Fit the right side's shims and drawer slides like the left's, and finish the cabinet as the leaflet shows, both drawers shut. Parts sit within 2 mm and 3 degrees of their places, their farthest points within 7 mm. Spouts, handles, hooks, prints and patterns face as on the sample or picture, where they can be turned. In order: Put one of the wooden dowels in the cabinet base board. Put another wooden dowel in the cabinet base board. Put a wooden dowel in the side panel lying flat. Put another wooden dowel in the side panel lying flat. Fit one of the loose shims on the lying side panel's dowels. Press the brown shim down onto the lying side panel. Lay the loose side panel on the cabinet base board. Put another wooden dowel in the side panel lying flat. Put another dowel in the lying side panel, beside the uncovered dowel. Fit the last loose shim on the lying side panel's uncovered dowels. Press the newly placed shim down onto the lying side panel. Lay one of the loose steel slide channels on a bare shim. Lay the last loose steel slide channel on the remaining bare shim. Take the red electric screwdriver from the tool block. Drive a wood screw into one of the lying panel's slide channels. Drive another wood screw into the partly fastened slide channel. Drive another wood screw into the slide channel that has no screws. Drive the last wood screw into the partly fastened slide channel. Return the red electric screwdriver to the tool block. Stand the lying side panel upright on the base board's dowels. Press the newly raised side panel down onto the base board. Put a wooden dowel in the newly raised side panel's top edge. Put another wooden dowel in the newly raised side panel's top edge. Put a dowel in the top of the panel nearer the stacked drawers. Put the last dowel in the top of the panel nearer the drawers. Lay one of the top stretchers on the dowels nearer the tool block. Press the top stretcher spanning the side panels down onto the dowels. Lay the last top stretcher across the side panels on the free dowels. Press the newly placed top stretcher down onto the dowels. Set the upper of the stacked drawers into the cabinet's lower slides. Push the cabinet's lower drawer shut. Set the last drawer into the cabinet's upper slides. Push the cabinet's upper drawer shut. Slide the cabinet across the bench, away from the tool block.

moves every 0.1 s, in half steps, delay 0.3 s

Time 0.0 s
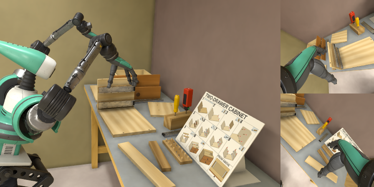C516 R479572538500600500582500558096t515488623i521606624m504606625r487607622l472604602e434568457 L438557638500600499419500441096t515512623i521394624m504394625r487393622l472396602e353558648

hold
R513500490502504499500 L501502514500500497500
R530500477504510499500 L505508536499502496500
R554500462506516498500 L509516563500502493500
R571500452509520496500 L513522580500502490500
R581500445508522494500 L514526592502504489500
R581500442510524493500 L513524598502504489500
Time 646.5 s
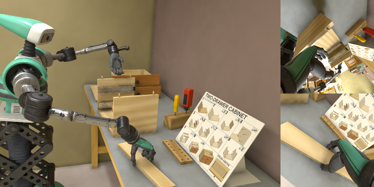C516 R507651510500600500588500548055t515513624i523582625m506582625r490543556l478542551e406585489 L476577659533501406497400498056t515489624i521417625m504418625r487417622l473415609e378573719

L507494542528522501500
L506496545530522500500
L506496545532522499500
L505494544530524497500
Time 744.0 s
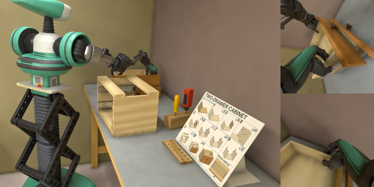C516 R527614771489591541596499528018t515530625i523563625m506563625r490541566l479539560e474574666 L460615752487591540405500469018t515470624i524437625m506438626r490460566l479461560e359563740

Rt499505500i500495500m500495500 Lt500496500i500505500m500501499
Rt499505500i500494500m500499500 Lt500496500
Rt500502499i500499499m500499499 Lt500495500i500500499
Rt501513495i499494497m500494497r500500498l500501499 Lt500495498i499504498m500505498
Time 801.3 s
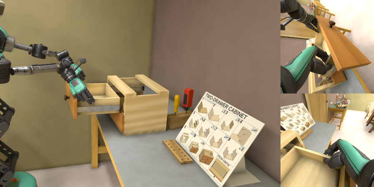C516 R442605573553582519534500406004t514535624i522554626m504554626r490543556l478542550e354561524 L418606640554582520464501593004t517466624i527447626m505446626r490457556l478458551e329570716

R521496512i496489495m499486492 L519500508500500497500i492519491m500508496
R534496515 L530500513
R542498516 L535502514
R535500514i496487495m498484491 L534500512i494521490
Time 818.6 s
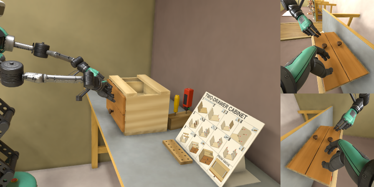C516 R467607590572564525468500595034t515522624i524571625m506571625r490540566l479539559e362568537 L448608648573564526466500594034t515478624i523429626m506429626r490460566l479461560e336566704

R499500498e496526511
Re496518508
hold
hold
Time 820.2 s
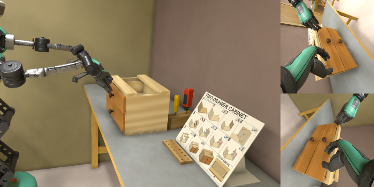C516 R462596592557582504490503599034t515522624i524571625m506571625r490540566l479539559e363566537 L441596657547582532447498585034t515478624i523429626m506429626r490460566l479461560e337557708

R486484511499524528500 L481482534484474525500
R486484508499524528500 L481482534482474523500
R486484508499524528500 L481484534482476523500
R486484508502524529500 L479482536481476522500
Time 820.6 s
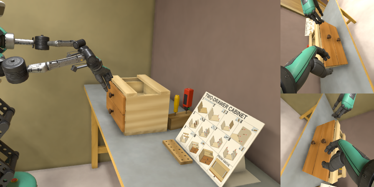C516 R458593593540592494507504600034t515522624i524571625m506571625r490540566l479539559e365562541 L436593663526592528433496574034t515478624i523429626m506429626r490460566l479461560e336554710

R486484508503524528500 L479484536480476520500
R485484506505524526500 L479484536477476520500
R485484506505524526500 L478486534477478520500
R486484508508524527500 L477484537477476520500
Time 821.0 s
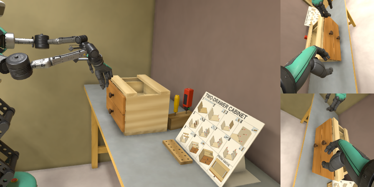C516 R454590595519598490523506597034t515522624i524571625m506571625r490540566l479539559e368559545 L431589670507598518422495562034t515478624i523429626m506429626r490460566l479461560e335553713

R488486507508524527500e508482514 L477484537478476517500e485494526
R486486505509524528500 L477484537476476515500
R485484504510524527500 L476484535475476514500
R484486505511524524500 L475486536474476515500
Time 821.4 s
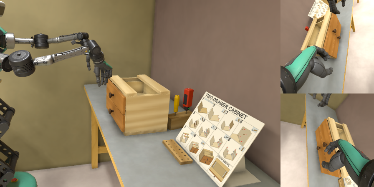C516 R451587596498600493538507592034t515522624i524571625m506571625r490540566l479539559e370556548 L426587677492600501413493549034t515478624i523429626m506429626r490460566l479461560e332553717

R485486504511524524500 L475486536472476513500
R485486504514524525500 L475486536474478512500
R485486504515524524500 L475486536473478510500
R484488502515524524500 L475486536472476509500
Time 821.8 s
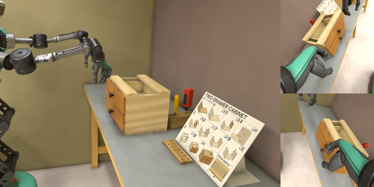C516 R447584597479598503552509585034t515522624i524571625m506571625r490540566l479539559e370555549 L421583683484597480407492535034t515478624i523429626m506429626r490460566l479461560e327554724

R484488502517524522500 L474488535472476509500
R482486503518524521500 L474486535472476509500
R482488503518524521500 L472486536472476506500
R483488500520524520500 L472486536471476504500
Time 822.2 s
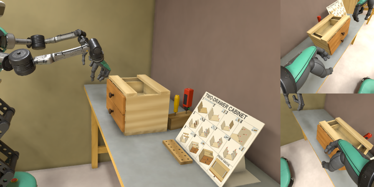C516 R443581599465592519564509576034t515522624i524571625m506571625r490540566l479539559e369556547 L416580690483590459403492521034t515478624i523429626m506429626r490460566l479461560e320557732

R481488502520524520500 L472488536470478503500e446512535
R483486500522524519500 L472488536471478502500
R481486502522524519500 L472488536471476502500
R481488502522524516500 L472488533470476500500
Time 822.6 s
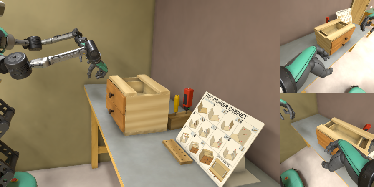C516 R439578600457582538575509565034t515522624i524571625m506571625r490540566l479539559e366560541 L410577697489578439401491506034t515478624i523429626m506429626r490460566l479461560e310561739

R481488502524524515500 L472488533470476497500
R481488502525524514500 L471488534470478497500
R478488501525524514500e465508454 L471488534469478496500
R478488501525524514500 L470490533471476494500
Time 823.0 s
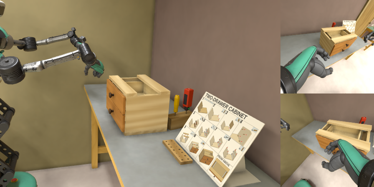C516 R436576601456570557584510553034t515522624i524571625m506571625r490540566l479539559e360563533 L405574703502564423401491490034t515478624i523429626m506429626r490460566l479461560e298563745

R478488501527524512500 L470490533472476493500
R480490503527524510500 L470488533471476492500
R480490503526524508500 L471488532471478492500
R480488503526524508500 L473490530473478490500
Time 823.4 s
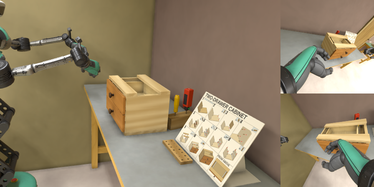C516 R431572603463551578592509537034t515522624i524571625m506571625r490540566l479539559e352565523 L399571711520544412404492474034t515478624i523429626m506429626r490460566l479461560e284565749

R478488504528524507500 L473490528474478489500
R478490504528522507500 L476492525479480488500
R480492503526522505500 L482494519483484490500
R484492502522518503500 L490498510
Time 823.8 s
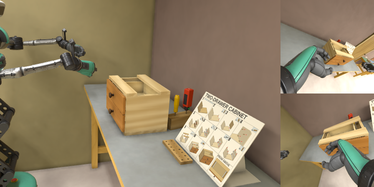C516 R427570604476534591597508522034t515522624i524571625m506571625r490540566l479539559e343565515 L394568717537525411409492460034t515478624i523429626m506429626r490460566l479461560e271563751

R487494502518514501500
R494498502510508500500
hold
R500498500 L500498500
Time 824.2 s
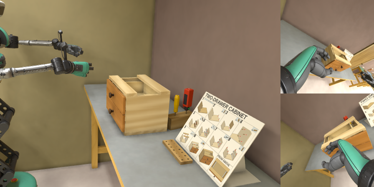C516 R425568605487519597599508512034t515522624i524571625m506571625r490540566l479539559e336562510 L392567719543519411411493456034t515478624i523429626m506429626r490460566l479461560e265561751

hold
hold
B502499500
B506496500
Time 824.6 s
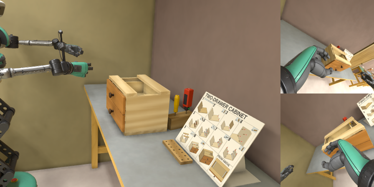C516 R425568605487519597599507511034t515522624i524571625m506571625r490540566l479539559e336562510 L392567719542519411411493456034t515478624i523429626m506429626r490460566l479461560e265561751

B511493501
B516490501
L506502498 B520487502
B525484502
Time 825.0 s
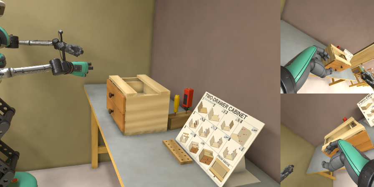C516 R427567605487519597599507512034t515522624i524571625m506571625r490540566l479539559e338562509 L395567719543519411411493456034t515478624i523429626m506429626r490460566l479461560e268561750

B528482502
B532480502
B535478502
B538476503
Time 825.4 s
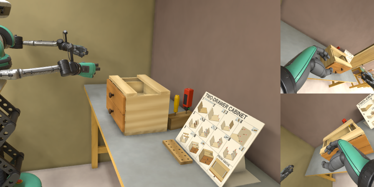C516 R438567602487519597599507512034t515522624i524571625m506571625r490540566l479539559e350562506 L405567716543519412411493455034t515478624i523429626m506429626r490460566l479461560e278561747

B541474503
B543473503
B545472502
B546471503
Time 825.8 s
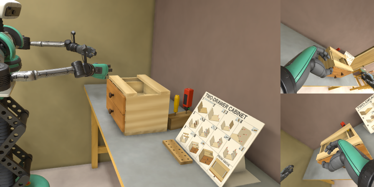C516 R456567599486519597599507513034t515522624i524571625m506571625r490540566l479539559e369562501 L422567712544519412411493455034t515478624i523429626m506429626r490460566l479461560e295561742

B547471503
B546471503
B546471503
B546471504
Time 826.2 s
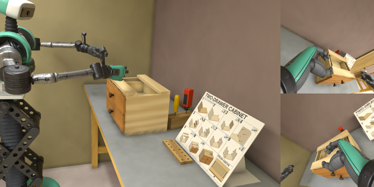C516 R478568594485519597599507514034t515522624i524571625m506571625r490540566l479539559e391562496 L443567707544519412412493454034t515478624i523429626m506429626r490460566l479461560e315561736

B545472503
B543473503
B541474503
B538475503
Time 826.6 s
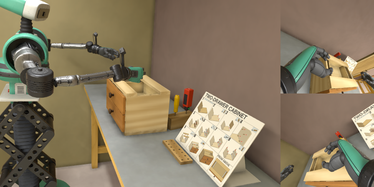C516 R502568589484519597599508515034t515522624i524571625m506571625r490540566l479539559e414562491 L467567702545519413412493453034t515478624i523429626m506429626r490460566l479461560e336561730

B535477502
B532480502
B528483502
B524485502
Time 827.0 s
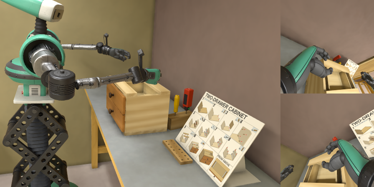C516 R519568586483519597599508515034t515522624i524571625m506571625r490540566l479539559e433562487 L482567699546519413412493452034t515478624i523429626m506429626r490460566l479461560e353561725

B520487501
B516490501
B511493501
B507496501
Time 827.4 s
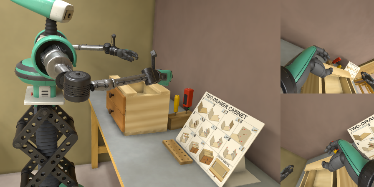C516 R532568584483519597598508516034t515522624i524571625m506571625r490540566l479539559e446562484 L494567696546519413413493452034t515478624i523429626m506429626r490460566l479461560e365561723

hold
hold
hold
hold
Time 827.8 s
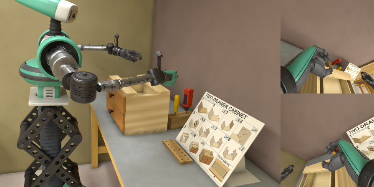C516 R534568583483519597598508516034t515522624i524571625m506571625r490540566l479539559e450562484 L497567696546519413413493452034t515478624i523429626m506429626r490460566l479461560e368561722

hold
hold
R500500500
hold
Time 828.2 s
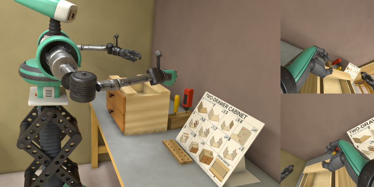C516 R534568583483519597598507516034t515522624i524571625m506571625r490540566l479539559e450562484 L496567696546519413413493452034t515478624i523429626m506429626r490460566l479461560e368561722

hold
hold
hold
Lt509495501i501492500m500497500r500500501
